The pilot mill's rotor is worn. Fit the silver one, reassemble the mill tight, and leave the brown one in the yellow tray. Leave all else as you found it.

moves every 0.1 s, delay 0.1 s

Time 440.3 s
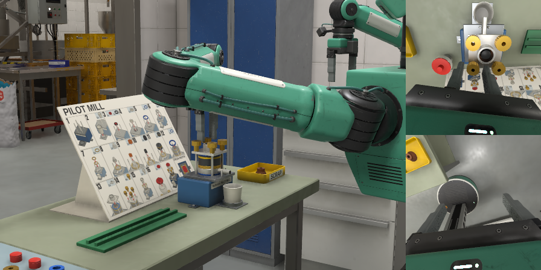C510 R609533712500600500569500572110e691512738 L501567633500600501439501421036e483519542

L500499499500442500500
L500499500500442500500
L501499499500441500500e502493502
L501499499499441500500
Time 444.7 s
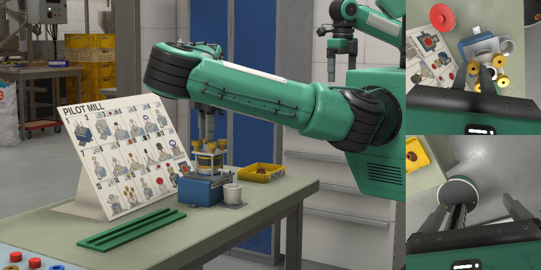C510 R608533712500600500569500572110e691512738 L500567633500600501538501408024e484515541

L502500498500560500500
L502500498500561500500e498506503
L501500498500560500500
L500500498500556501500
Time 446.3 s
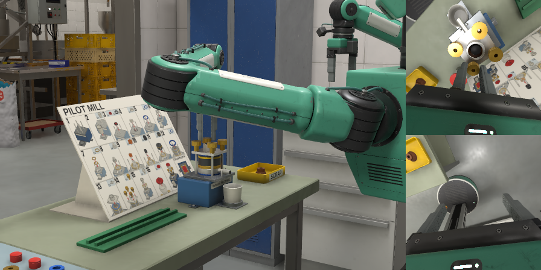C510 R609533712500600500569500572110e691513738 L501567633500600500401500485023e482522542

L501500499500500500540
L500500499500500500523
L500499499
hold
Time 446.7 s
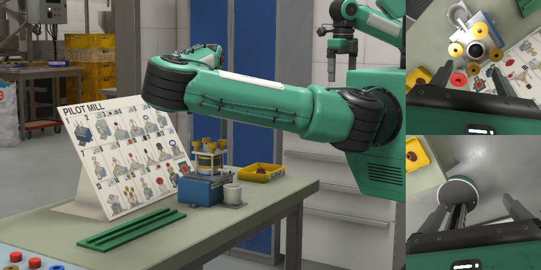C510 R609533712500600500569500572110e691513738 L501567633500600500401500485076e482522542

L501496499
L501484500500496500500
L501473504500489500500e502486506
L504477519500473500500e502481522
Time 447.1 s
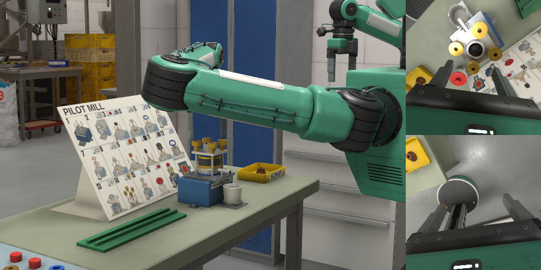C510 R608533712500600500569500572110e691513738 L501564633500600500402500483076e482521542

L506488534499458500500e501483536
L507502540499449500500e502486541
L506513538500446500500e503490538
L505521533500445500500e502497533
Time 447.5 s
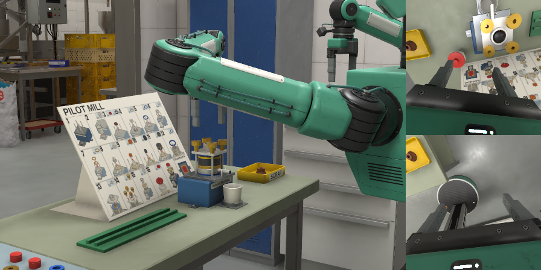C510 R609533712500600500569500572110e691512738 L503559646500600500426500433076e483513555

L505528528500446500500e501502529
L504535521500448500500e501504524
L503537514500453500500
L502533507501465501500
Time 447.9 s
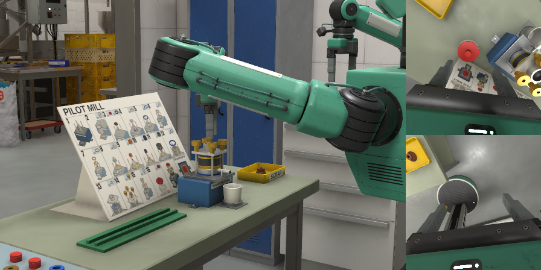C510 R609533712500600500569500572110e691512738 L504571659501600499498499400076e484513568

L501525502501478501500
L501513500500490500500
hold
hold
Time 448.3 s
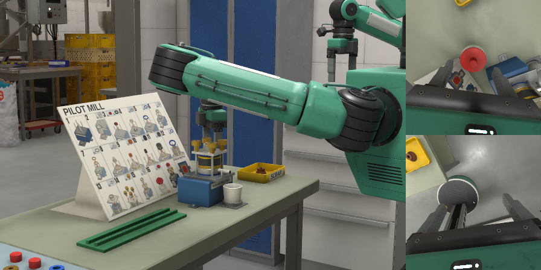C510 R609533712500600500569500572110e691512738 L505582661500600500535500406076e483516571

hold
L500514498
L501529498e497512503
L501531499e498512506
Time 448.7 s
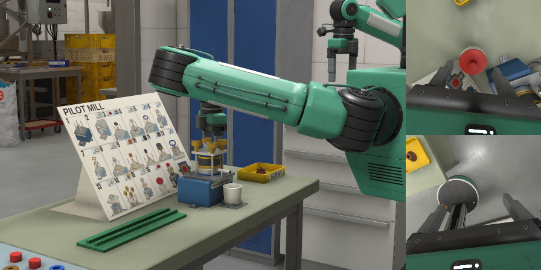C510 R609533712500600500569500572110e691512738 L505587661500600500534500406076e483518571

L501523499
L501513499
hold
L500499499
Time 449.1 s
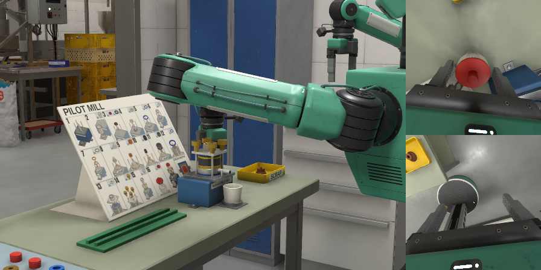C510 R609533713500600500569500572110e691512738 L505595661500600500534500406076e482522573

hold
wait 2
L500499499501500500460
L501499499501500500460
L501499499500500500460
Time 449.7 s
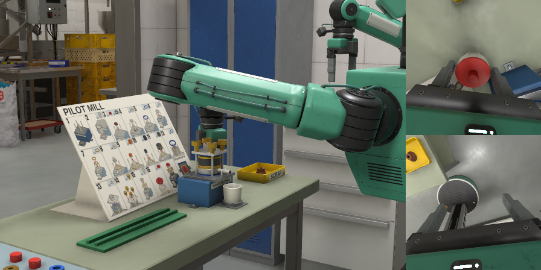C510 R609533713500600500569500572110e691512738 L505595661500600500534500406060e482522572

L500499499500500500490
L500492499500499500490
L500479499500498500490
L500465499500494500500
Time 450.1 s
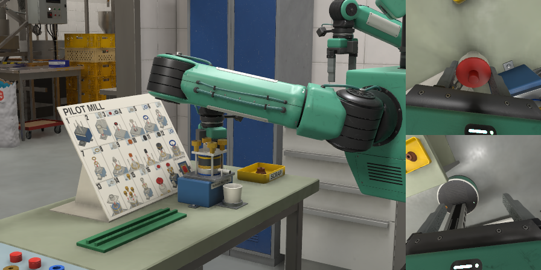C510 R609533713500600500569500572110e691512738 L505593661500600500535500406059e482522572

L500455498500489500500e505479497
L500450496500484500500e507474495
L500449492500480500500e507475492
L499451485500477500500e506478486
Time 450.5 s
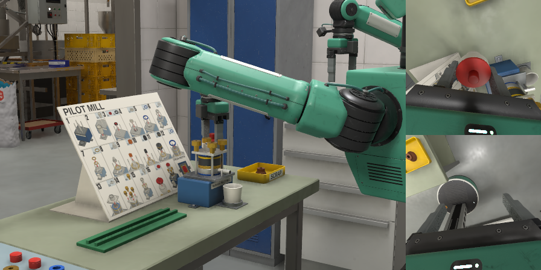C510 R609533712500600500569500572110e691512738 L505574660500600501552500415059e484513570

L498454477500475500500e505480478
L498459469499474500500e505483472
L498466462499475500500e505486466
L498472457500476500500e504492460
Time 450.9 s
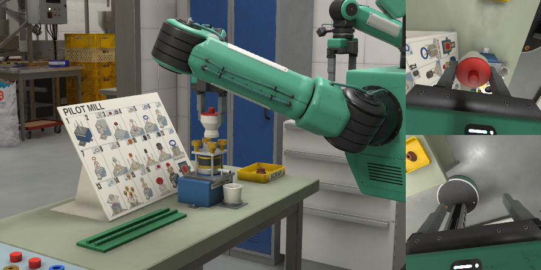C510 R609533712500600500569500572110e691512738 L504555650500600500580501441059e487504559

L497476453500476499500e505496456
L497485454499479499500
L498496460499484500500
L499507471499489500500
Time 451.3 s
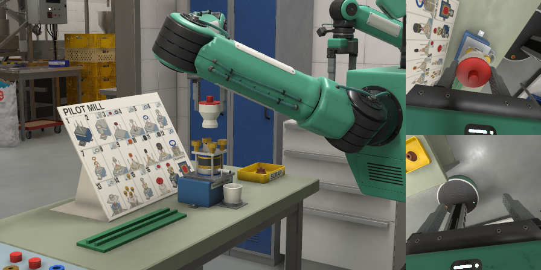C510 R609533712500600500569500572110e691513738 L503547630500600501595500470059e489501540

L499514485500493500500
L500513495500496500500
hold
hold
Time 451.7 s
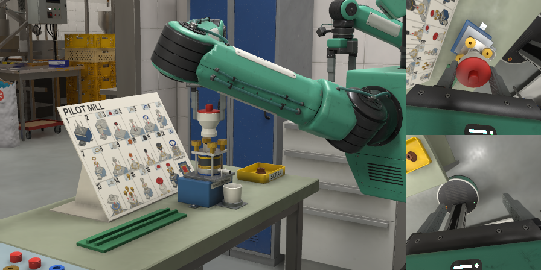C510 R608533712500600500569500572110e691512738 L502552625500600500598500480059e489505533

hold
hold
L501504499
L502508500
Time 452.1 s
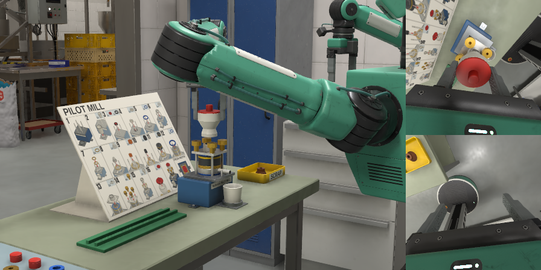C510 R609533712500600500569500572110e691512738 L502552625500600500598500480059e489506532

L502510499
L501508499
L500504499
hold
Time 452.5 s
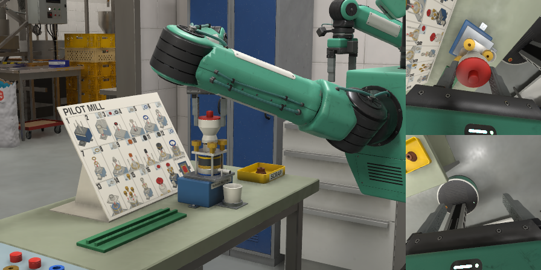C510 R609533712500600500569500572110e691512738 L502556625500600500598500480059e488507532

hold
L501503499
L501506499
L501505499e500499501
hold
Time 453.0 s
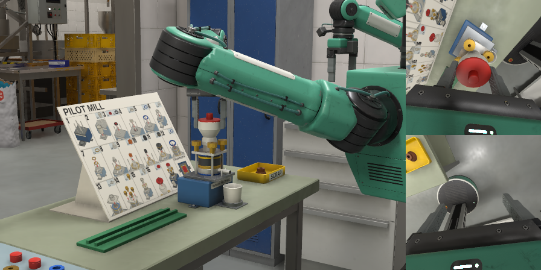C510 R609533712500600500569500572110e691512738 L502557625500600501598500480059e488508532

L501499499500500500500
hold
hold
L501504499
L501509499
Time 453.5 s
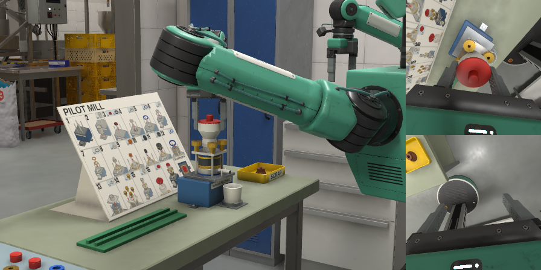C510 R609533712500600500569500572110e691512738 L502558625500600501598500480059e488507532

L501512499
L501515499
L501516499
L501514499
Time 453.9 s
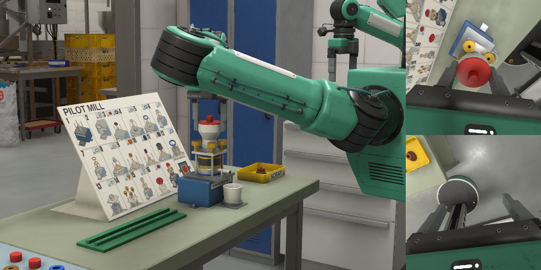C510 R609533712500600500569500572110e691512738 L502559625499600501598501480059e488508532

L501506499
L501498498
L501497498
hold
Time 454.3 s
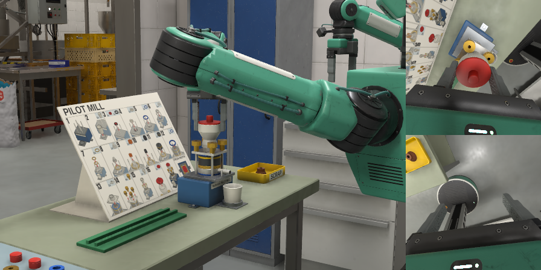C510 R608534713500600500569500572110e691513738 L502559625500600501598501480059e488508532

L501496499
hold
L501497499500500499527
hold
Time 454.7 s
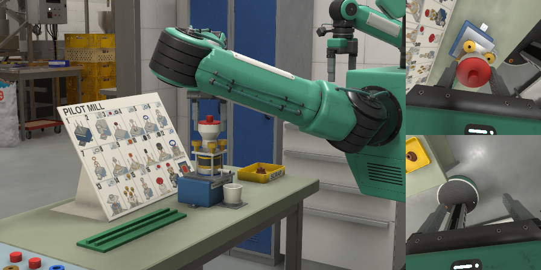C510 R608533712500600500569500572110e691512738 L502559625499600501598501480059e488508532

hold
hold
L501498499
L501487499
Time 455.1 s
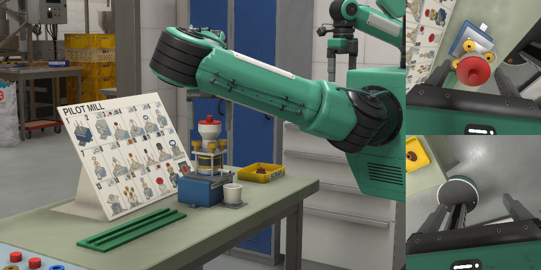C510 R609533712500600500569500572110e691512738 L502558625500600501598500480086e488508532

L500474499e504489502
L500463499e506484503
L501458499e506484504
L501458500e506484506
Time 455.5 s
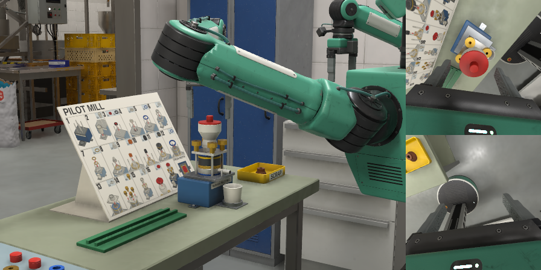C510 R609533712500600500569500572110e691512738 L502548625500600501598500480086e489504532

L500461500e506484507
L500467499499500501500
L501475499
L501486499500500500500
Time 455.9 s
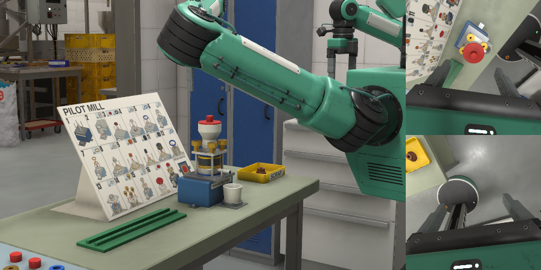C510 R609533712500600500569500572110e691512738 L502531625500600500598500480086e492497534

hold
hold
hold
hold
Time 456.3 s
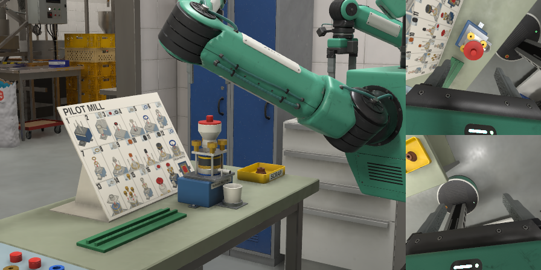C510 R609533712500600500569500572110e691512738 L502528625500600500598500480086e493496535

hold
hold
hold
hold
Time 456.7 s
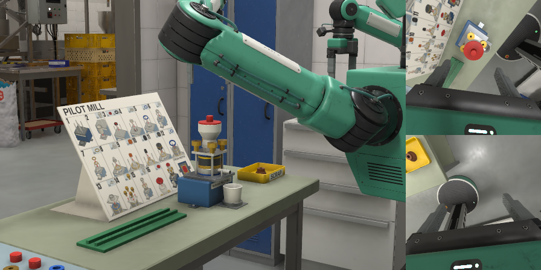C510 R609533712500600500569500572110e691512738 L502528625500600500598500480086e493496535

hold
hold
hold
hold
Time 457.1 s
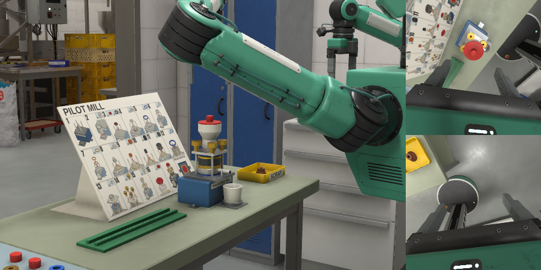C510 R609533712500600500569500572110e691512738 L502528625500600500598500480086e493496535

done
